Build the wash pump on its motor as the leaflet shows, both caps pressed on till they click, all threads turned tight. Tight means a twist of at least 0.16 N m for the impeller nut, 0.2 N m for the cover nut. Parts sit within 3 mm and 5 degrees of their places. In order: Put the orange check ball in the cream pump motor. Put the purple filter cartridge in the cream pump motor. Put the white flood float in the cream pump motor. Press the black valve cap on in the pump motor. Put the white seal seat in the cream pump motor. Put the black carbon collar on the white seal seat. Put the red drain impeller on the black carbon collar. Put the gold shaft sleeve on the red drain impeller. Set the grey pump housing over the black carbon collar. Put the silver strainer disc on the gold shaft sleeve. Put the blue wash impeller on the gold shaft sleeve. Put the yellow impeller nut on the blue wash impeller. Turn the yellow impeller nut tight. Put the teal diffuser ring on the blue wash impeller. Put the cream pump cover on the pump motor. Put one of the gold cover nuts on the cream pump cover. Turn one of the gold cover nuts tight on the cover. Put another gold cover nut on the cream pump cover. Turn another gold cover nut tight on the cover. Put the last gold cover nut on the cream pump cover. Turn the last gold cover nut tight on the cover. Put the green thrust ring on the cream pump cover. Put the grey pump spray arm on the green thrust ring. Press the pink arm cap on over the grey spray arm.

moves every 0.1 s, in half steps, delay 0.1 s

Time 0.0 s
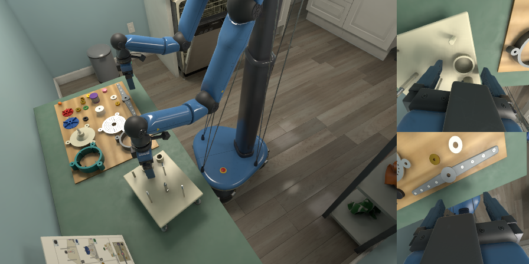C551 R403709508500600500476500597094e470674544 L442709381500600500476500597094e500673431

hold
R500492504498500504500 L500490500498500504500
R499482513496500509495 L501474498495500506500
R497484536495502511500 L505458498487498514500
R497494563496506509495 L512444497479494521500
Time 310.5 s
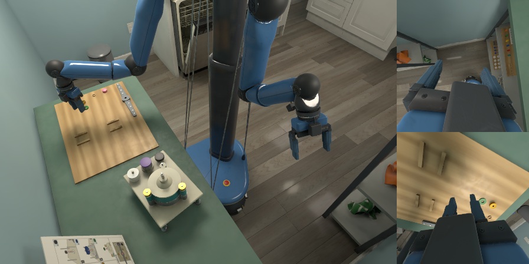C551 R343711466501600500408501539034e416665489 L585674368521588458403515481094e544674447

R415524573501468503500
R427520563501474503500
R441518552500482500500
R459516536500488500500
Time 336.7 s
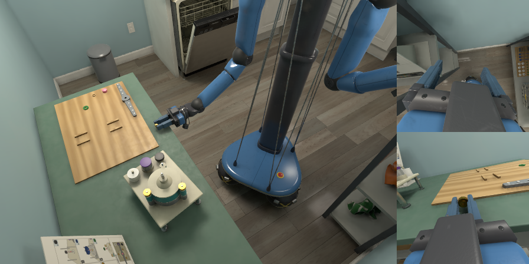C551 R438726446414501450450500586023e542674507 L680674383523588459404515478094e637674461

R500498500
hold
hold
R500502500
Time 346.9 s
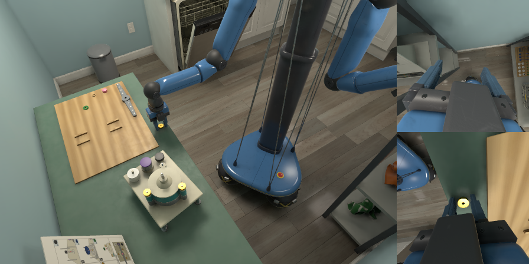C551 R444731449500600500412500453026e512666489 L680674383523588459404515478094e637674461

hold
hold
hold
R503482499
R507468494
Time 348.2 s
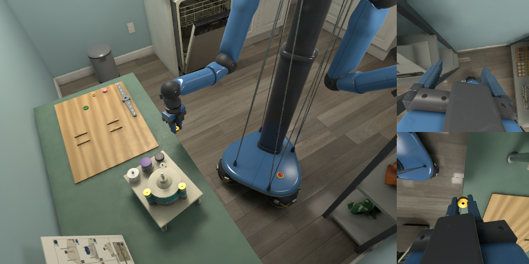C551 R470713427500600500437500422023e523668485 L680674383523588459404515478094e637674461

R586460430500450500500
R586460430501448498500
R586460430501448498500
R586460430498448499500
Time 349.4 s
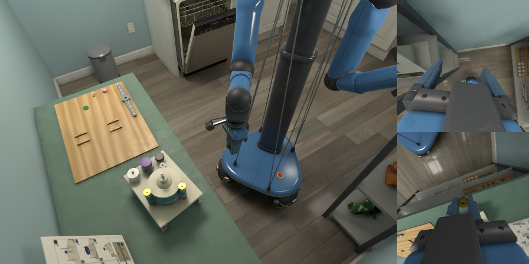C551 R526687380498600491544493410023e538658458 L680674383523588459404515478094e637674461

R564470448500474500500
R550476459503482499500
R532488475505488498500
R518500489507494499500
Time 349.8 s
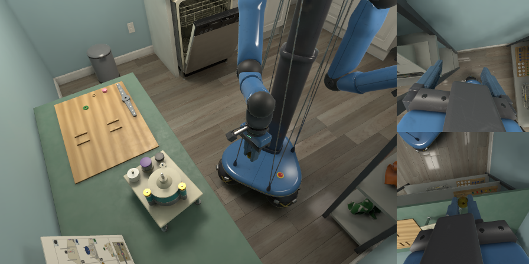C551 R538682371499600494557495418023e542652449 L680674383523588459404515478094e637674461

hold
hold
R499500502
hold
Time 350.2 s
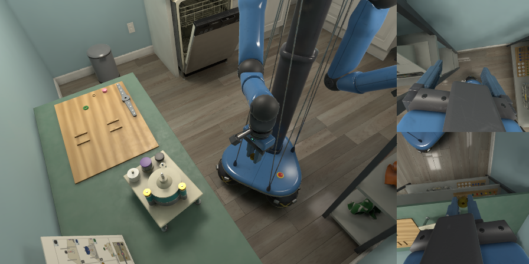C551 R539683370500600496558497418023e542651448 L680674383523588459404515478094e637674461

hold
B503495500
B508485500
B513474499
B517465499
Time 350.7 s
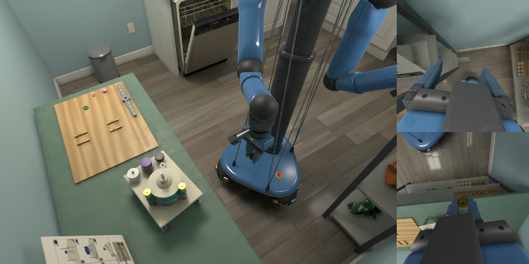C551 R536682370499600496558497418023e536651449 L677675383522589459404514478094e630674461

B521457499
B525450498
B527446498
B528444499
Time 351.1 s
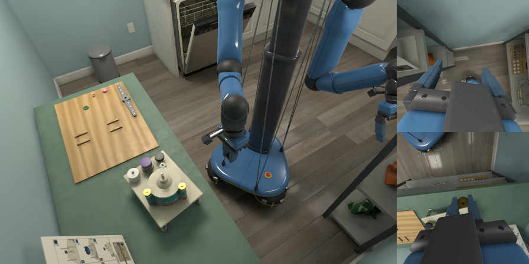C551 R511683372500600496557497418023e511651450 L652674384523588459404515478094e606674462

B529443499
B528445498
B526448498
B524453499
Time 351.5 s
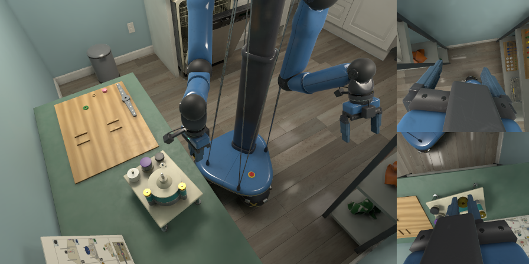C551 R479683374500600496557497418023e484651451 L621674385523588459403515479094e579674463

B521459499
B516468499
B510478500
B505489500
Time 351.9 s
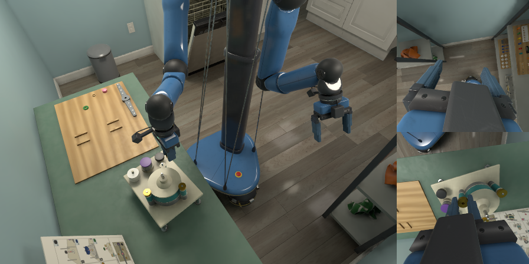C551 R462683375500600496557496418023e467651452 L604674385523588459403515479094e562674464

hold
hold
hold
hold
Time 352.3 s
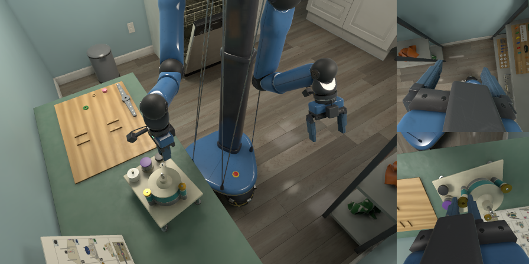C551 R462683375499600496557497418023e467651453 L604675386522588459403515479094e562674464

hold
hold
hold
hold
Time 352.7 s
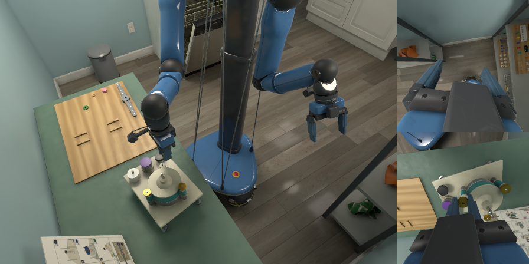C551 R461683375500600496557497418023e466651453 L603674386523588459403515479094e561674464

hold
hold
R499506497503500499500
R498514495504500500500
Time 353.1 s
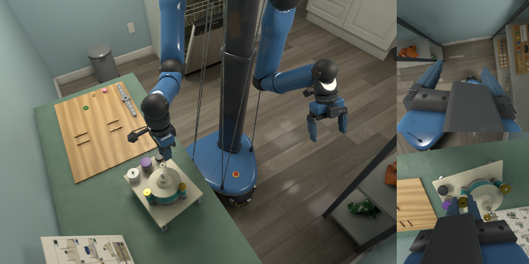C551 R462683375499600496557497418023e467650452 L604675386522588459403515479094e562674464

R498514495504500500500
R500510496504498500500
R500504496
R501500498
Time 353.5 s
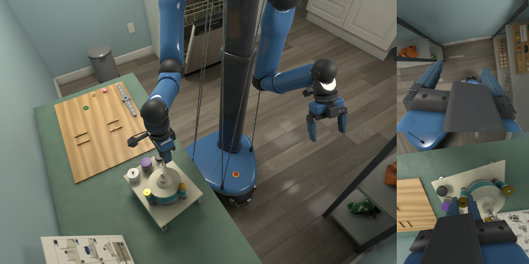C551 R462686373500600500557500418023e466649450 L604674386523588459403515479094e561674464

hold
hold
hold
hold
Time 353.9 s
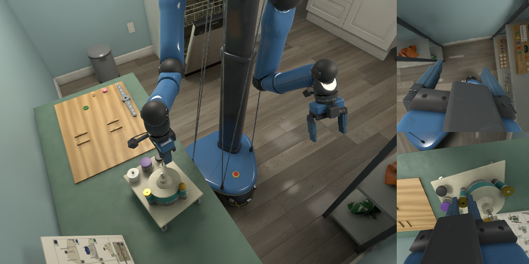C551 R462686373500600499557500418023e466649450 L604674386522588459403515479094e562674464

hold
R493504497
R485508493
R482508492
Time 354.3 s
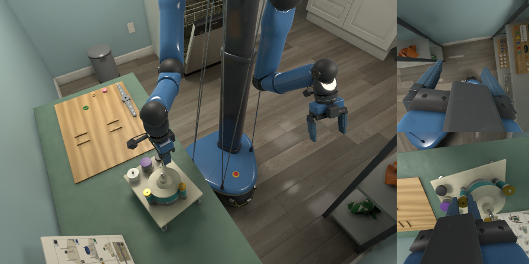C551 R460687372500600500557500418023e466648450 L604674386522588459403515479094e561674464

R484506492
hold
hold
hold
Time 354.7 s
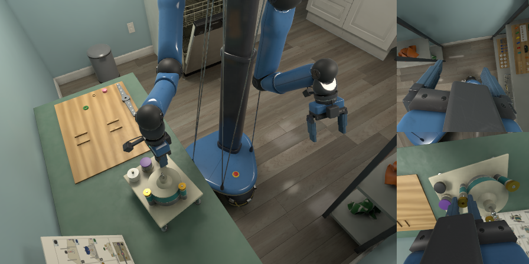C551 R458688371500600500557500418023e465648449 L604674386522588459403515479094e561674464

R500500500
R500500500
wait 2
R500500500
R501502498
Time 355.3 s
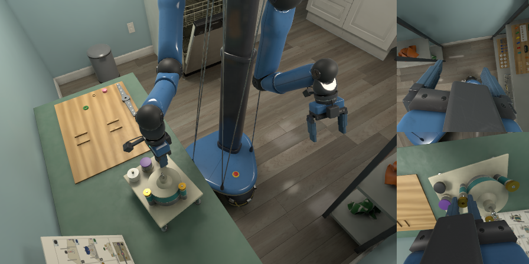C551 R458688371500600500557500418023e465648449 L604674386522588459403515479094e562674464

R501504498501500498500
R500506500
R499506502
R499508502
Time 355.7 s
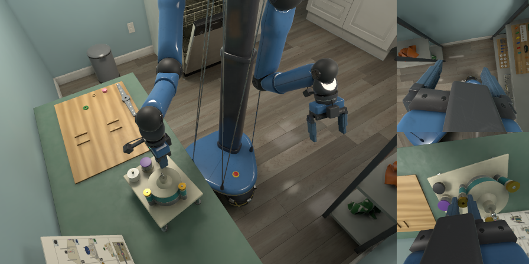C551 R458689371501600500557500418023e465647449 L604674386522588459403515479094e562674464

R500508500
R500508500
R502508501
R500508500
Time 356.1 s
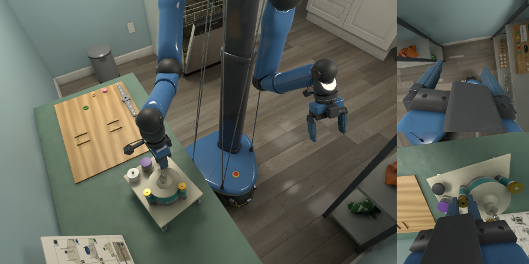C551 R458691371501600500557500418023e465648449 L604674386522588459403515479094e561674464

R500506500
R500500500
hold
hold
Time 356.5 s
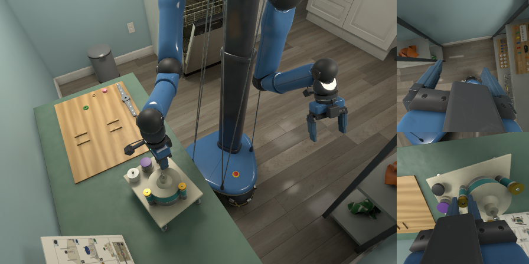C551 R458692371500600500557500418023e465648450 L604674386522588459403515479094e562674464

hold
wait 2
R498500499500548500500
R498500499500594500500
R498500499500610500500
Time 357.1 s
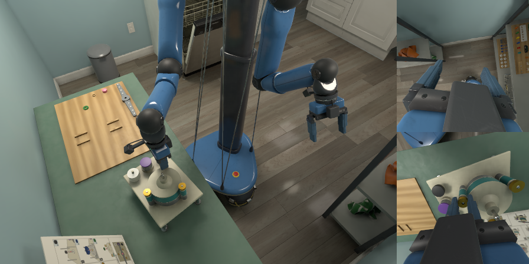C551 R458692371500600500535500406023e465648450 L604674386522588459403515479094e562674464

R498500499500610500500
R498500499500610500500
R498498499502612501500
R498498499500612500500
